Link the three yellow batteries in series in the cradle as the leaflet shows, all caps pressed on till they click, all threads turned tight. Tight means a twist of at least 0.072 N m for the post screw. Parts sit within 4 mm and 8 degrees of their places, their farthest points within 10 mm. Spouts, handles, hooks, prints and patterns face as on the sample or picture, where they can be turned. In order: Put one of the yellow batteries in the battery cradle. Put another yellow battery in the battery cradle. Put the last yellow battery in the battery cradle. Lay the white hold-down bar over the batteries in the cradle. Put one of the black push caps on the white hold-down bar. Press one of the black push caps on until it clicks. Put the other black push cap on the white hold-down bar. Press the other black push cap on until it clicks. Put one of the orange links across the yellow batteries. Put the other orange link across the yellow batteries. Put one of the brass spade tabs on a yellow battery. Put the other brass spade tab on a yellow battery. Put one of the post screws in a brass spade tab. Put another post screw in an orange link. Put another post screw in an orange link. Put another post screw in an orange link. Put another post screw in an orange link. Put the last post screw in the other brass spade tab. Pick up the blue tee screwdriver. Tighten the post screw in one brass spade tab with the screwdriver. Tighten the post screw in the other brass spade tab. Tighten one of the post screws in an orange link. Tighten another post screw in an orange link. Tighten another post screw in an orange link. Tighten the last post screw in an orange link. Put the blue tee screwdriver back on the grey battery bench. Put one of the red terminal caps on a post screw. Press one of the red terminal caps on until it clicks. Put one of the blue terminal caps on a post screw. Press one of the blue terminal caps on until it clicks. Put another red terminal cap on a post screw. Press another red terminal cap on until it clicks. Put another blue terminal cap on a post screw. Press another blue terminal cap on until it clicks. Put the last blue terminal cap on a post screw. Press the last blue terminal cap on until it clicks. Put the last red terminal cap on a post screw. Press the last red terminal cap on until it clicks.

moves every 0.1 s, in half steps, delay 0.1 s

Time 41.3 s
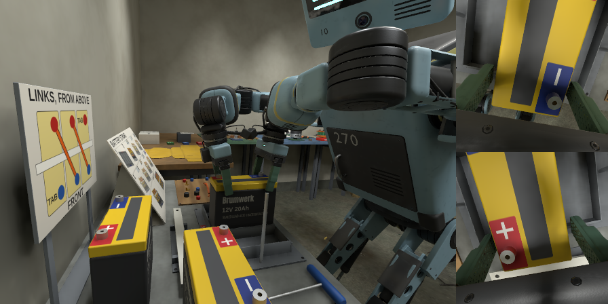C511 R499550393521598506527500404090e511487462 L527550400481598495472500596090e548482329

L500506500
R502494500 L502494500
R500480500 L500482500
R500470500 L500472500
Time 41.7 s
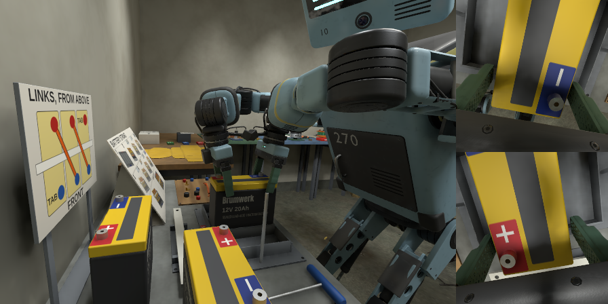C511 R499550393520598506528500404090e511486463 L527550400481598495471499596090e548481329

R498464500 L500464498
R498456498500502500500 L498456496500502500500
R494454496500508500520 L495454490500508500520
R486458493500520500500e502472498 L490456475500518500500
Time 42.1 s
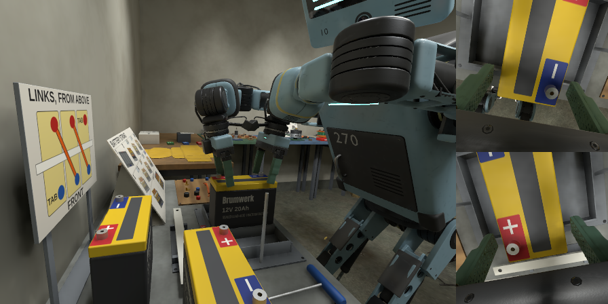C511 R499541393520598505527500404091e511482463 L526542400480598495472499596090e549477327

R479468489500530500500 L485468461500530500500
R471480484502542500500 L476482444500542500500e524488439
R469492480502550500500 L468492432500550500500e531498428
R469498480500552500500 L465496430502554500500e535506426
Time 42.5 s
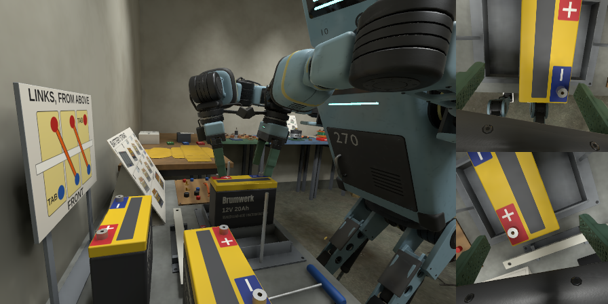C511 R494535390521598501500501400110e512480460 L522536390480598500498500600110e554475314

R471498480500552500500 L463498429502554500500
R475500480500552500500 L461500429500554502500
R475496478500554502500 L456496431500554502500
R477496476500554502500 L454496431500554500500
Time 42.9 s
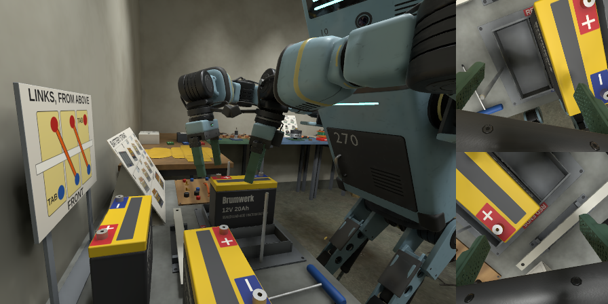C511 R488535385519598492461501408110e512480458 L514535374481598509538499592110e562477301

R481498477500552500500e503492490 L452498433500554500500
R484498475500552500500e503490488 L450498435500556502500
R486496473500554502500e503494490 L448496436500556502500
R488496471500554502500e503494486 L446496438500554502500
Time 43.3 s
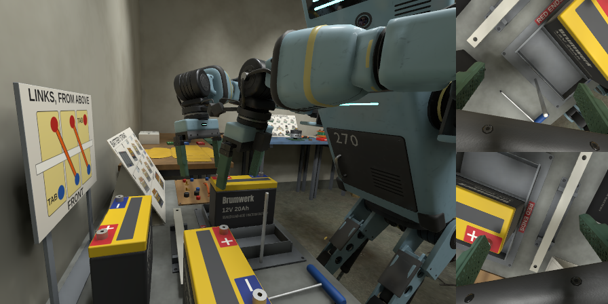C511 R484534380515598485428500431110e513479455 L504535359486598516572499569110e565481296

R488498471500552500500e505492484 L446498442500552502500
R490498471500548500500 L449500447500550502500
R494498474500540500500 L455498457500542502500
R495498482500528500500 L468496472500530502500
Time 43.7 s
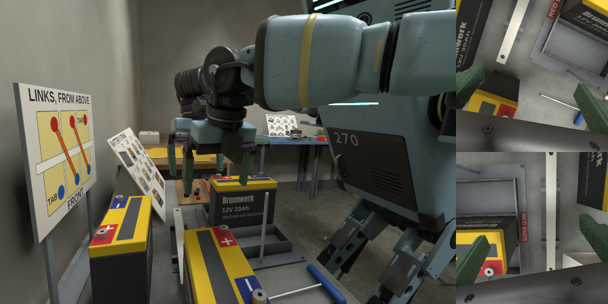C511 R482534374508598481407500463110e514478452 L492535346492598520593500538110e563483298

R499500488500516500500 L483498483500518500500
R500500496500508500500 L492500493
hold
L500500500500500502500
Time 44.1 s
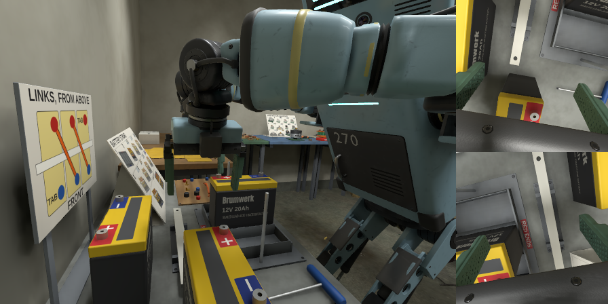C511 R481534372506598481404500474110e514478450 L489534343495598521596499527110e562483300

hold
hold
B502501500
B512503500
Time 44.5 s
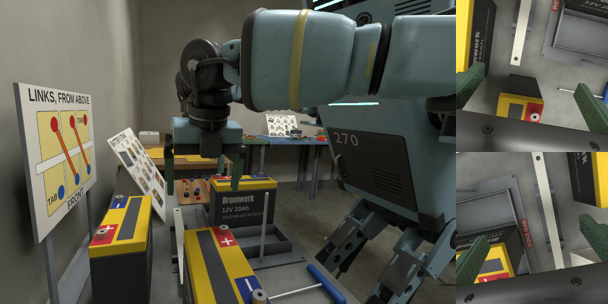C511 R481534372506598481404500473110e514478450 L489534343494598521596500527110e562483299

R498500498 B527506500
B541509499
B551511499
B553511500
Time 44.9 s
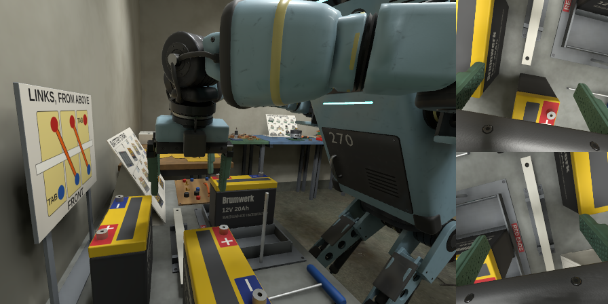C511 R470534365505598480404500474110e499478443 L477534337494598521596500527110e547483292

B549511500
B540509499
B526506499
B511502500
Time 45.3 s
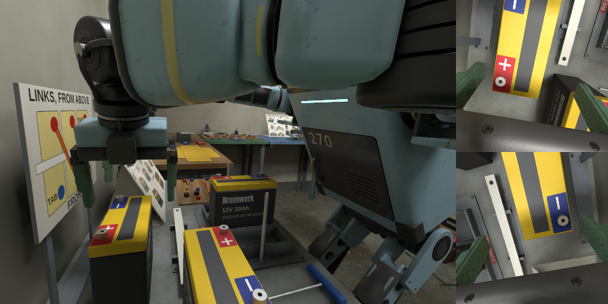C511 R451534356506598481404501474110e483478434 L458535327494598521596500527110e531483283

hold
hold
hold
hold
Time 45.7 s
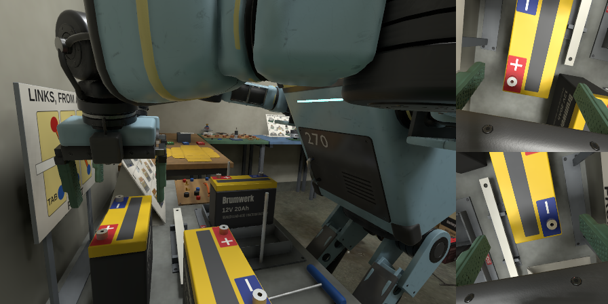C511 R451533356506598480404500474110e483478434 L458534327494598521596500527110e531483283

hold
hold
hold
R500508498500500500482 L500508498500500500482
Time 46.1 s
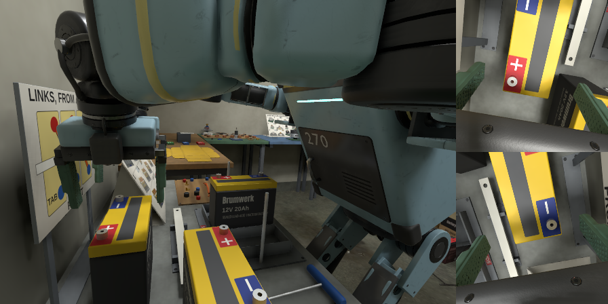C511 R450534355506598480404500474110e483478434 L458534327494598521596500527110e531483283

R500516498 L500518496
R500528496 L502530494500498500500
R500538496 L504538494498498500500
R500546496498498500500 L504546494498498500500
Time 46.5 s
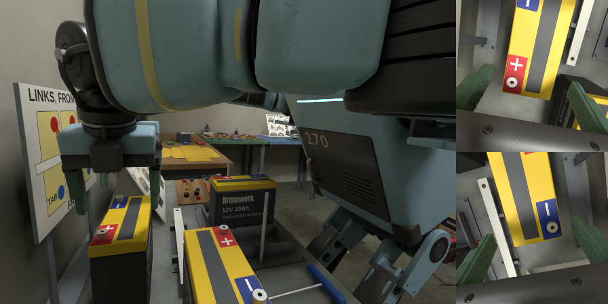C511 R450538355506598481404500474092e483481433 L458539326494598521596500528092e531486282

R498548496 L502550494
R498544498 L502546496
R502536498 L500538498
R502524500 L500524500
